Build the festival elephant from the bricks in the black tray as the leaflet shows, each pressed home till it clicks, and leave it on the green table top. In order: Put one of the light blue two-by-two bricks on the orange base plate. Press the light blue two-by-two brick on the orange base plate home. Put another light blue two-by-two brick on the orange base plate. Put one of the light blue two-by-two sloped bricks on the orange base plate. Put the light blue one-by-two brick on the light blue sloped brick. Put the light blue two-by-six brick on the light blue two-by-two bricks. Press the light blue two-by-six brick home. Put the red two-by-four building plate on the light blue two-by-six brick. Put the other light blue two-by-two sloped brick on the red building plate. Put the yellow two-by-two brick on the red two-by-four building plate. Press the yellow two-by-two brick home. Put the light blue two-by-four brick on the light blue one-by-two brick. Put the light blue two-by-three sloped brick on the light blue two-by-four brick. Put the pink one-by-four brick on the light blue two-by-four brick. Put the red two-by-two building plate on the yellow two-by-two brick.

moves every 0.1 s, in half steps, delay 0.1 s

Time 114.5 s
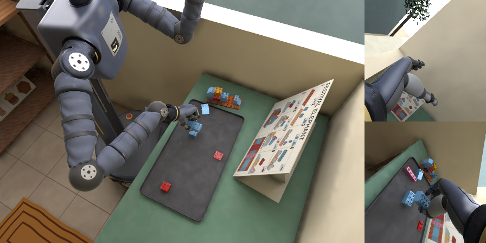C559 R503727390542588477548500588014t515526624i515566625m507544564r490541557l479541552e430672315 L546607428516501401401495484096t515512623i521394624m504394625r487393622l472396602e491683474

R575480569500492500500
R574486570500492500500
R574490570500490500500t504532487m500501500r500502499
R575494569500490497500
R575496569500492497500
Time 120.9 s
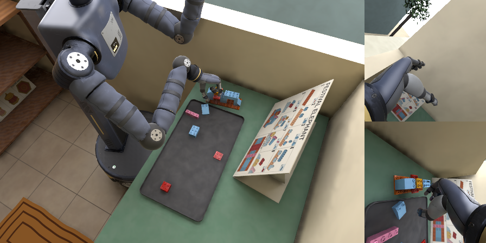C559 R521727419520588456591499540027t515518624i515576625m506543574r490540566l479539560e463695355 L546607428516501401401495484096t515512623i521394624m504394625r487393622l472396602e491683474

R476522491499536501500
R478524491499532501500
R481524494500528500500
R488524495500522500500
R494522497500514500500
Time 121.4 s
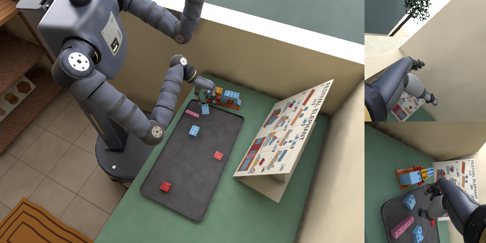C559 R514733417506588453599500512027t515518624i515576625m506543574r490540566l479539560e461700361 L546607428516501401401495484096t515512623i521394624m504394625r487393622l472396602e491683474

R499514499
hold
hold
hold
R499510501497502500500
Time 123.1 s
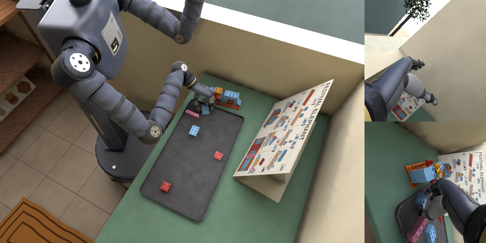C559 R514744417503587451600500507023t515520624i515573625m506543574r490540566l479539560e458703363 L546607428516501401401495484096t515512623i521394624m504394625r487393622l472396602e491683474

Rt500503500i500495500
Rt500503500i500495500
Ri500495500
Rt500503500i500495500
Rt500499500i500499500
Rt501511498i502488497m500500499r500500499l500500499
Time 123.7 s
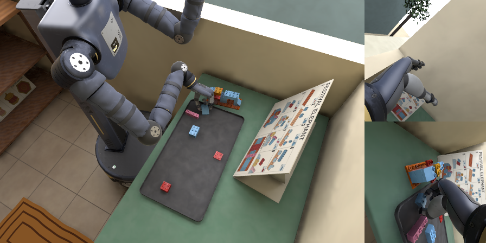C559 R514744417503587451600500507017t515523624i515567626m506543574r490540566l479539560e458703363 L546607428516501401401495484096t515512623i521394624m504394625r487393622l472396602e491683474

Rt502523494i504477492m500500497r500500497l500500497
R500498500t503532489i505470487
R500486500m500500497r500500497
R500472500t503532488i504470487m500500497r500500497l501501498
R500466500m500500497l501501498e514488497
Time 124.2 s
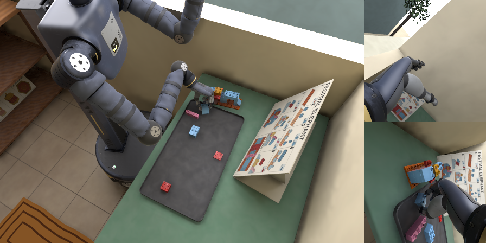C559 R514741417503587451600500507014t515525624i516565625m506543570r490540562l479540557e459703363 L546607428516501401401495484096t515512623i521394624m504394625r487393622l472396602e491683474

R500466500500498500500m500500497r500500497l501501498e515486495
R501460501500490500500m500500497r500500497l500500498e512482487
R506454503500478500500
R512456505500470500500t505531489i503469487m500500497r500501497l500500498
R519462506500466500500
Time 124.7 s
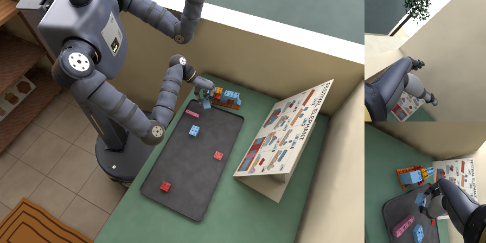C559 R515730417510587452598500521014t515526624i517566625m506544566r490540558l479540553e462697359 L546607428516501401401495484096t515512623i521394624m504394625r487393622l472396602e491683474

R524468509500464500500
R529472507500464500500m500501498r499501499l500501498
R530474509500464500500
R533478508501464501500
R534482510501464501500r500502499
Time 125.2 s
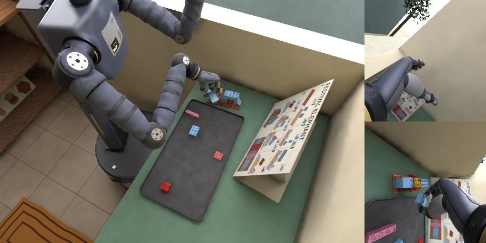C559 R524723420525587458585500552015t516525624i516565625m506545563r490542557l478541551e465690352 L546607428516501401401495484096t515512623i521394624m504394625r487393622l472396602e491683474

R537486510500462500500
R539490511501462499500e508470480
R539492511501464499500
R539494511501464501500
R539498511501462501500
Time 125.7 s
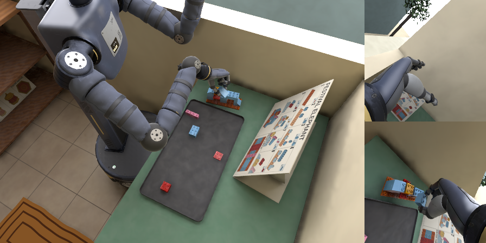C559 R534720424538587469563501578015t516525624i516565625m506545563r490543556l478541551e467683348 L546607428516501401401495484096t515512623i521394624m504394625r487393622l472396602e491683474

R540502510500462500500
R537508510500464500500
R534512510503468500500
R529518507503472500500
R520522505501482499500
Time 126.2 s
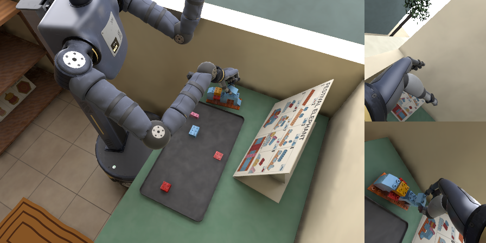C559 R544722427545587482536500593015t516525624i516565625m506545563r490543556l478541551e469678347 L546607428516501401401495484096t515512623i521394624m504394625r487393622l472396602e491683474

R509526502500490500500
R501520501500496500500
hold
hold
hold
R501502499500502500500
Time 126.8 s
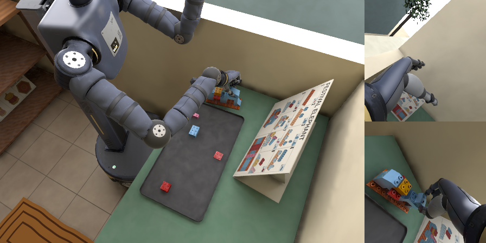C559 R545726427546587484532500595015t516525624i516565625m506545563r490543556l478541551e469679348 L546607428516501401401495484096t515512623i521394624m504394625r487393622l472396602e491683474

R501504499
R500506500
R500506500
R499508499
R499506499
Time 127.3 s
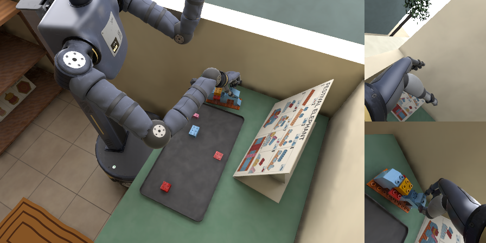C559 R545728427546587484533500594015t516525624i516565625m506545563r490543556l478541551e469680348 L546607428516501401401495484096t515512623i521394624m504394625r487393622l472396602e491683474

R500504500
hold
R500502500
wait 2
R500506500
R501510499
R501514499
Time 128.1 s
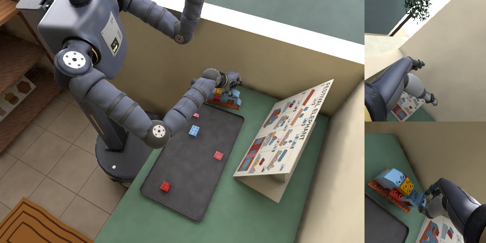C559 R545728427546587484533500594015t516525624i516565625m506545563r490543556l478541551e469680348 L546606428516501401401495484096t515512623i521394624m504394625r487393622l472396602e491683474

R503520500
R504524498
R506526497
hold
hold
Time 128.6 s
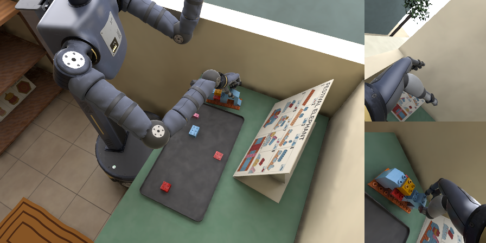C559 R546729427547587484533499594015t515525624i516565625m506545563r490543556l478541551e469681349 L545606428516501401401495484096t515512623i521394624m504394625r487393622l472396602e491683474

hold
R501508499t504524492i503477491
R499498499t501508498i501492498
R500496500t500499500i501500500
Rt500498500i501502500
Rt500497500i500503500
